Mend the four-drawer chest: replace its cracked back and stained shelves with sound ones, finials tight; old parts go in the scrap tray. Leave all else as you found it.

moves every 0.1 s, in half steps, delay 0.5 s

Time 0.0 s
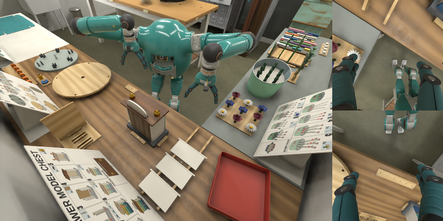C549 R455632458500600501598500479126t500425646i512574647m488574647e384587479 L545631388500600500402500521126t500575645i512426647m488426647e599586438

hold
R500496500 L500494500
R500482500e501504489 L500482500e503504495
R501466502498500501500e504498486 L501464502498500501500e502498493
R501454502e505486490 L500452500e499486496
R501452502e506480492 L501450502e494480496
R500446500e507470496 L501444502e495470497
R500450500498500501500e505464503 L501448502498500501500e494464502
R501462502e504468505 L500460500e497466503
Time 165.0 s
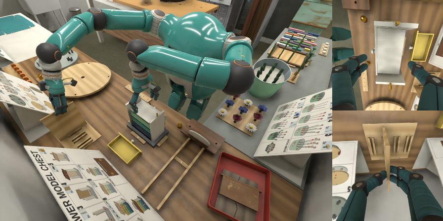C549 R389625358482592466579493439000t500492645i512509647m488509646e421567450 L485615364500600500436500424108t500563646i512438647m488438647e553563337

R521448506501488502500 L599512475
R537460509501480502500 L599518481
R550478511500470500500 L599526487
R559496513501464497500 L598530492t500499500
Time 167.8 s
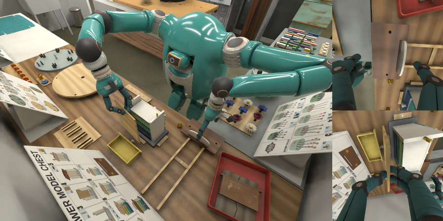C549 R467616349532593480567493574000t500492645i512509647m488509646e432566434 L549642351500600500436500424118t500568646i512433647m488433647e622566344

hold
R508498506503504501500
R514496510506508504500
R511496515
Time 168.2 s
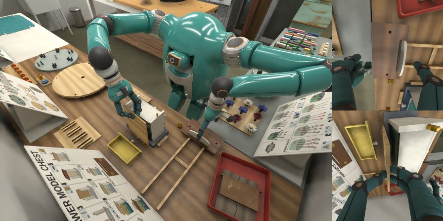C549 R471619349533593481565493575000t500492645i512509647m488509646e433568433 L549642351500600500436500424118t500568646i512433647m488433647e622566344

R504500520
R495500518502498499500
R490500516502496499500
R495502510501490497500
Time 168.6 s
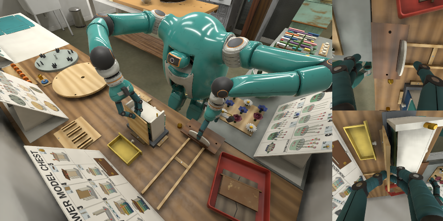C549 R473619350531593481568492573000t500492645i512509647m488509646e433566433 L549642351500600500436500424118t500568646i512433647m488433647e622566344

R504504507501484497500
R508504506499488498500
R508504504497496499500
R503502501
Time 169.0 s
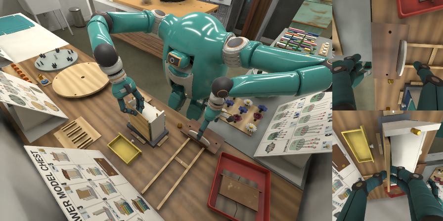C549 R472619354531594483567492574000t500492645i512509647m488509646e431566435 L549642351500600500436500424118t500568646i512433647m488433647e622566344

hold
hold
R501502502498500501500
R501504502
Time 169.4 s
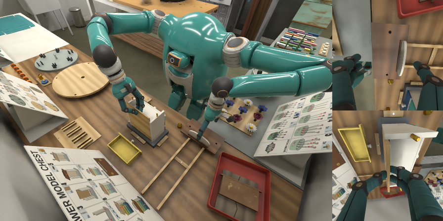C549 R473620355533593485561491579000t500492645i512509647m488509646e431567435 L549642351500600500436500424118t500568646i512433647m488433647e622566344

R501506502
R500508500
R501508502
R501506502
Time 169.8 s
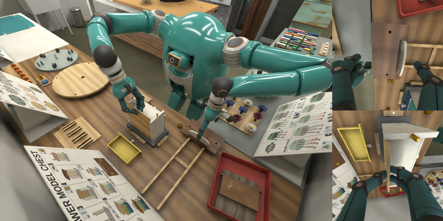C549 R474620355533593484561492579000t500492645i512509647m488509646e430567436 L549642351500600500436500424118t500568646i512433647m488433647e622566344

R501506502
R500506500
hold
hold
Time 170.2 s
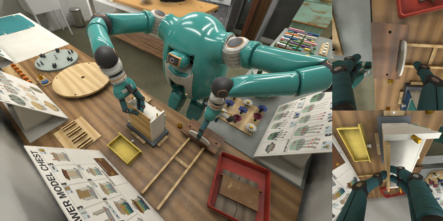C549 R474621355533593483561492579000t500492645i512509647m488509646e430568436 L549642351500600500436500424118t500568646i512433647m488433647e622566344

R500500500
hold
R500502500
R500506500
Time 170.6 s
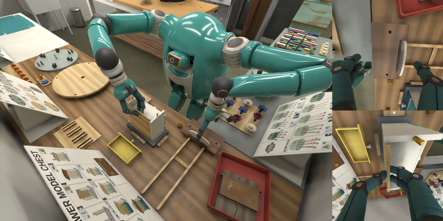C549 R474622355533593483561492579000t500492645i512509647m488509646e430568436 L549642351500600500436500424118t500568646i512433647m488433647e622566344

R499510498
R499512498
R497512499
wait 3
R500504500t500508496i500493497m500493497
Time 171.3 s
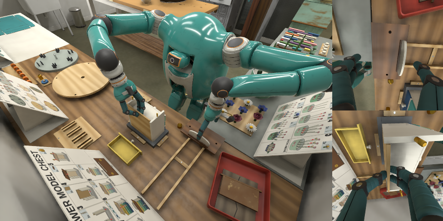C549 R474624355533593484561492579000t500492645i512509647m488509646e430570436 L549642351500600500436500424118t500568646i512433647m488433647e622566344

Rt500499500i500499500m500499500 L500500500
Rt500499500i500502500m500502500
Rt500498500i500503500m500503500
Rt500497500i500504500m500504500
Rt500493500i500506500m500507500
Rm500505500
Rm500503500
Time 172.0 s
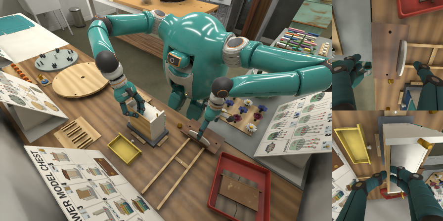C549 R473625355533593483561492579003t500490646i512510647m488510647e430570436 L549642351500600500436500424118t500568646i512433647m488433647e622566344

R500500500499500498500
Ri500500499
hold
hold
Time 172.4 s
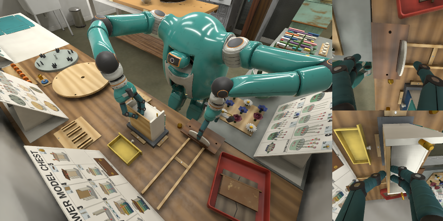C549 R473625355533593484561492579015t500484646i512516647m488516647e430570436 L549642351500600500436500424118t500568646i512433647m488433647e622566344

R497490503
R494474506
R487458506501500502500
R482448504502500506500
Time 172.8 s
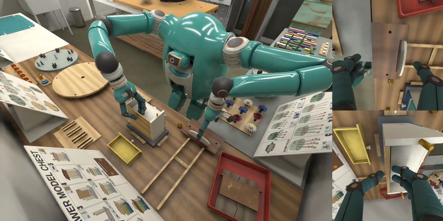C549 R473625355534593483561492579017t500483646i512516646m488517647e430570436 L549642351500600500436500424118t500568646i512433647m488433647e622566344

R478456490506500513500
R472476465512502524500
R470496446516502531500
R468504441517502534500
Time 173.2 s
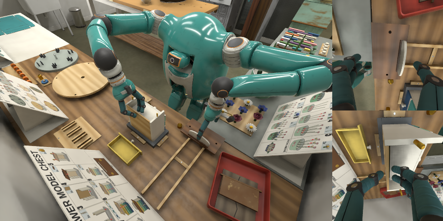C549 R471619356533593484561492578017t500483646i512516646m488517647e429568437 L549642351499600500436500424118t500568646i512433647m488433647e622566344

R473526448516502531500
R478558459512500525500
R486588471508500518500
R495604485
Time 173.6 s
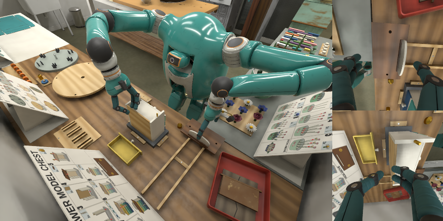C549 R465615348516598492563496577017t500483646i512516646m488517647e439562429 L549642351500600500436500423118t500568646i512433647m488433647e622566344

R502606493
R503602495
R505586496
R503560497
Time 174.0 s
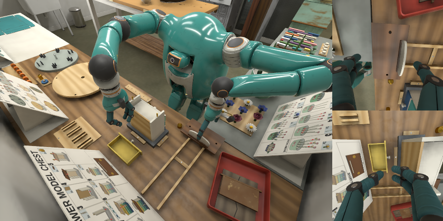C549 R461628341500600501564499577017t500483646i512516646m488517647e456568416 L549643351500600500436500424118t500568646i512433647m488433647e622566344

R501534497
R500514500
hold
hold
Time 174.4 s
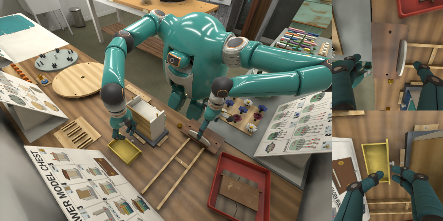C549 R461647340500600501564499577017t500483646i512516646m488517647e457579414 L549642351500600500436500424118t500568646i512433647m488433647e622566344

hold
R501514502 L500514500
R502528506500498500500 L500530500500502500500
R502534506 L499540498e489510491
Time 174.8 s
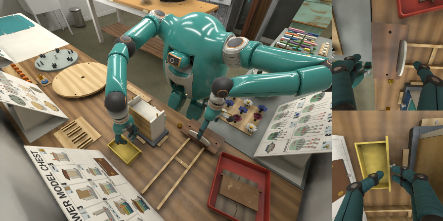C549 R461651340500600500564500577017t500483646i512516646m488517647e457582414 L549642351499600500436500424118t500568646i512433647m488433647e622566344

R501526502 L499544498e489512491
R500516500 L499544498e484516490
L499544498499502498500
L499534498
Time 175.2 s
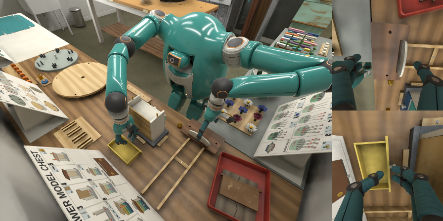C549 R462654341500600500563500577017t500483646i512516646m488517647e457583414 L549646351500600500435500424118t500568646i512433647m488433647e621567343

L501528502500500500500
L500514500
hold
L500500500
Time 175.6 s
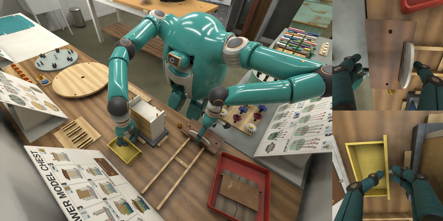C549 R462657341500600500563500578017t500483646i512516646m488517647e457585414 L549656351500600500434500425118t500568646i512433647m488433647e618570341

Lt500496500i500503500m500503500
Lt500495500i500504500m500504500
Lm500504500
Lt500498500i500504500m500504500
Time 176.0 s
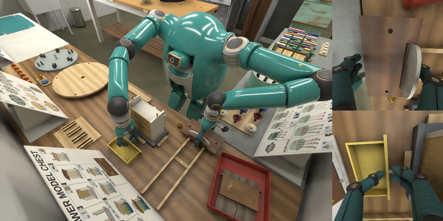C549 R462657341500600500563500578017t500483646i512516646m488517647e457585414 L549659351500600500435500424117t500568646i512433647m488433647e618572340

Lt500498500i500504500m500504500
Lm500504500
Lt500497500i500504500m500504500
Lt500502500i500504500m500504500
Lm500504500
Lt500499500i500499500m500499500
Lt500491501i500504501m500504501
Lt500484501i500509501m500509501
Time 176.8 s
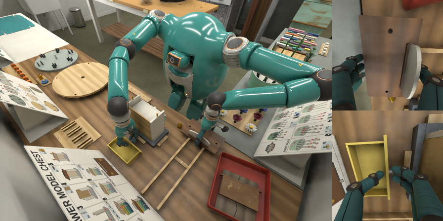C549 R462657341500600500563500578017t500483646i512516646m488517647e457585414 L549658351500600500435500424103t500562646i512442647m488442647e618572340

Lt500481501i500514501m500514501
Lm500514501
Lt500482501i500515501m500516501
hold
hold
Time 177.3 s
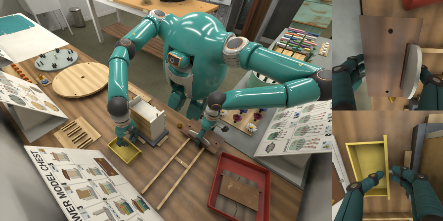C549 R462657341500600500563500578017t500483646i512516646m488517647e457585414 L549658351500600500435500424099t500560646i512443647m488443647e618572340

Rt500506500i500496500m500495500
hold
Rt500506500i500496500m500495500
Rt500506500i500496500m500495500
Rt500506500i500496500m500495500
Rt500506500i500496500m500495500
Rt500502499i500499500m500499499
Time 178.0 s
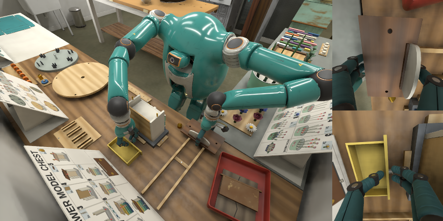C549 R462657341500600500563500578009t500487646i512514646m488513647e457585414 L549658351500600500435500424099t500559646i512443647m488444647e618572340

Rt500508496i500496498m500494497
Rt500513493i500491496m500490495
Rt500517491i500488495m500486494
R500490500i500488495
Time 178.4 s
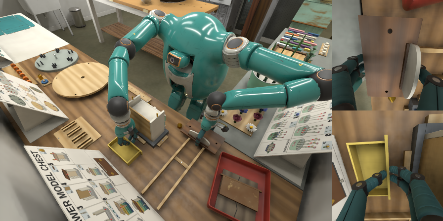C549 R462657341500600500563500578003t500491647i512511647m488511648e457585414 L549658351500600500435500424099t500559646i512443647m488444647e618572340

R500472500
R500444500
R500418500
R500400500
R503392501
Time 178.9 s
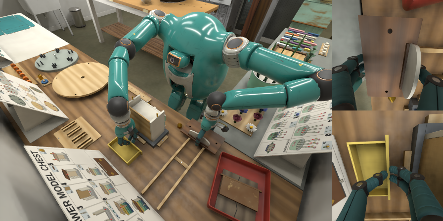C549 R462657341500600500563500578001t500492645i512510646m488510647e457585414 L549659351500600500435500424099t500559646i512443647m488444647e618572340

R503388501
R502388499
R504392507
R517400522
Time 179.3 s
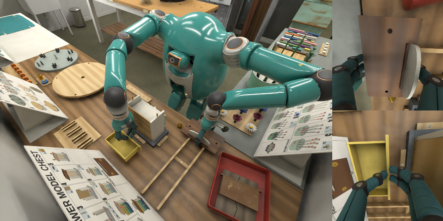C549 R462641341500600500563500578001t500492645i512510646m488510646e456576415 L549658351500600500435500424099t500559646i512443647m488444647e618572340

R531422538
R547458556e455448542
R558486570
R565498578
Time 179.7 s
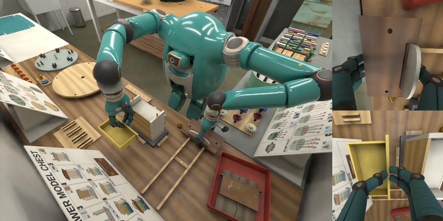C549 R462617341500600500563500578001t500492645i512510646m488510646e458564416 L549659351500600500435500424099t500559646i512443647m488444647e618572340

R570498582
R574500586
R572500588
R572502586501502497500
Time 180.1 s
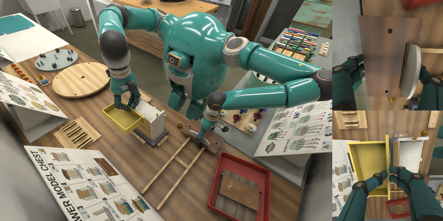C549 R471606352499600500563500578001t500492645i512510646m488510646e450553424 L549659351500600500435500424099t500559646i512443647m488444647e618572340

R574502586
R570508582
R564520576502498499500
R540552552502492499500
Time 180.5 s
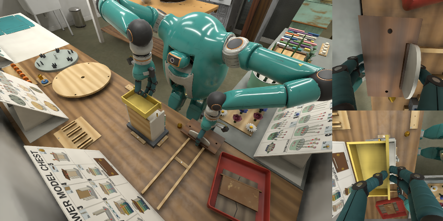C549 R487606371499600500563501578001t500492645i512510646m488510646e444547432 L549659351500600500435500424099t500559646i512443647m488444647e618572340

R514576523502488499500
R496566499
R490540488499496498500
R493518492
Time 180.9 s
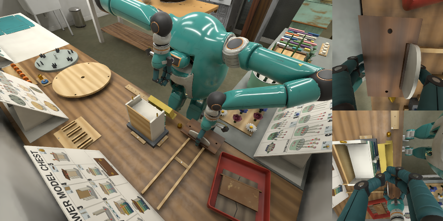C549 R503609390499600500563501578000t500499642i512505644m488505645e443542435 L549658351500600500435500424099t500559646i512443647m488444647e618572340

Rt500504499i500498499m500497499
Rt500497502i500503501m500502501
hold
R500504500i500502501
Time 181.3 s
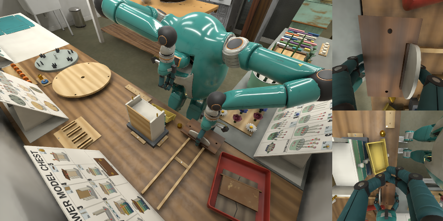C549 R502621390500600500559500581000t500499642i512505644m488505645e442548432 L549658351500600500435500424099t500559646i512443647m488444647e618572340

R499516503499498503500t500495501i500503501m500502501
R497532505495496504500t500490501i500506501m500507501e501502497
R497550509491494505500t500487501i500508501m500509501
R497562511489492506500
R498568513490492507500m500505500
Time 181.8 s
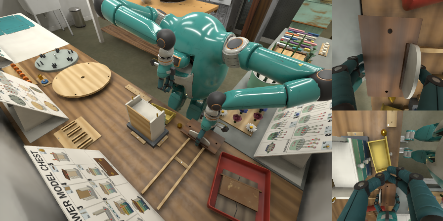C549 R502622390500600500559500581000t500497644i512508645m488507646e442549432 L549658351500600500435500424099t500559646i512443647m488444647e618572340

R498568513490492507500
R496568514489492506500t500499500
R496564514489492506500
R497550511491494505500
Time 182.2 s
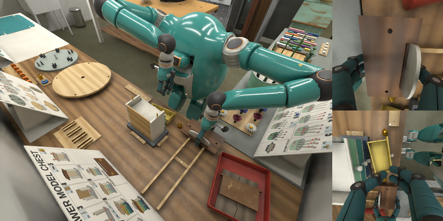C549 R501630391497600495556505583010t500486645i512514646m488513647e441551431 L549658351500600500435500424099t500559646i512443647m488444647e618572340

R498534507495496504500
R499518503496498501500
hold
R500498500500500500500
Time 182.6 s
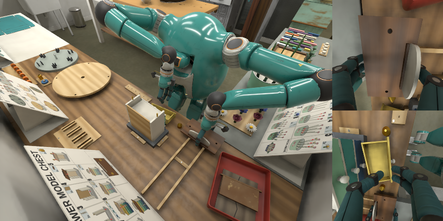C549 R501645394493599487550514585017t500483645i512516647m488516647e442557428 L549658351500600500435500424099t500559646i512443647m488444647e618572340

hold
hold
R500508500495500504500
R502516499488500508500
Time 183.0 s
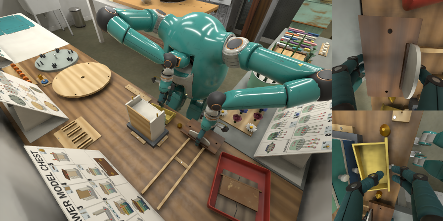C549 R500651395491598483547519586017t500483645i512516647m488517647e442560427 L549658351500600500435500424099t500559646i512443647m488444647e618572340

R502522499485500511500e524502482
R502526499486500509500e526506481
R499524498491500505500
R497520497
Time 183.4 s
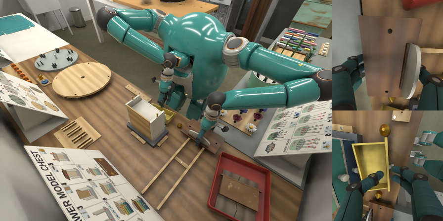C549 R500651395491598483547519586017t500483645i512516647m488517647e442560427 L549658351500600500435500424099t500559646i512443647m488444647e618572340

R497510497
R499504498
hold
Rt500505500i500495500m500495500
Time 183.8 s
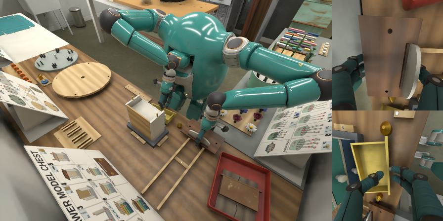C549 R501656395485595473545531584017t500483645i512516647m488517647e447561423 L549659351500600500435500424099t500559646i512443647m488444647e618572340

hold
Rt500505500i500495500m500495500
Rt500505500i500494500m500495500
Rt500505500i500495500m500495500
Rt500505500i500494500m500495500
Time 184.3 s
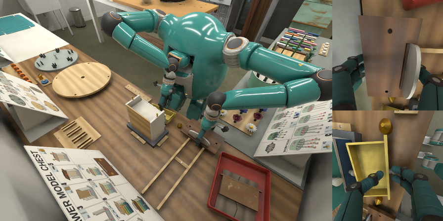C549 R500658394484595473546531583015t500483645i512516647m488516647e447563423 L549658351500600500435500424099t500559646i512443647m488444647e618572340

Rt500501499i500498499m500499499
Rt500507497i500494497m500495498
Rt500513494i500490495m500491496
Rt500517492i500487494m500488495
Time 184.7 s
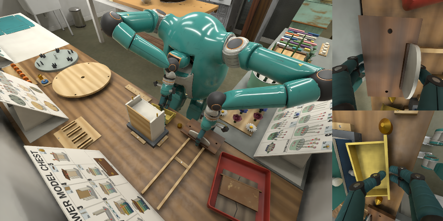C549 R500658394484595473546531583005t500489646i512510647m488511647e447563423 L549658351500600500435500424099t500559646i512443647m488444647e618572340

Rt500516492
Ri500486494m500487494
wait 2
R505496503
R508488506504500499500
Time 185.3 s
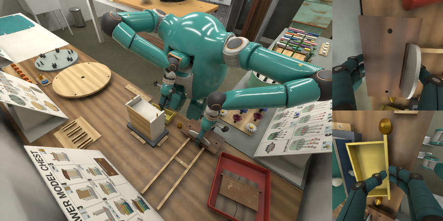C549 R500658394484595473546531583001t500491645i512509647m488509647e447563423 L549658351500600500435500424099t500559646i512443647m488444647e618572340

R509474503511504494500
R508458498518508490500
R507440496519508488500
R506426494517506488500
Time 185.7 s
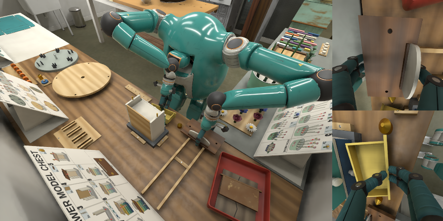C549 R500657394484595473546531583001t500491645i512508647m488509646e447563423 L549658351500600500435500424099t500559646i512443647m488444647e618572340

R503418491515506489500
R503412489515506489500
R501412489516506491500e495464523
R500416487514506491500
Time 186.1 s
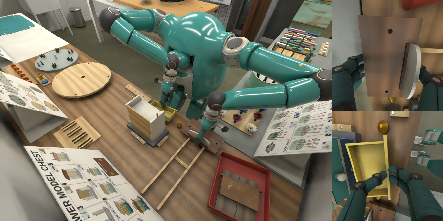C549 R502649395489598484551519584001t500491645i512508647m488509646e445558426 L549658351500600500435500424099t500559646i512443647m488444647e618572340

R495442483509506495500
R488470481505506496500
R489488487
hold
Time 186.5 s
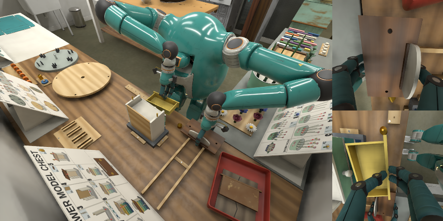C549 R503628393498600497556504583001t500491645i512508647m488509646e442551431 L549658351500600500435500424099t500559646i512443647m488444647e618572340

hold
hold
R503504495501508502500
R501508489501516502500
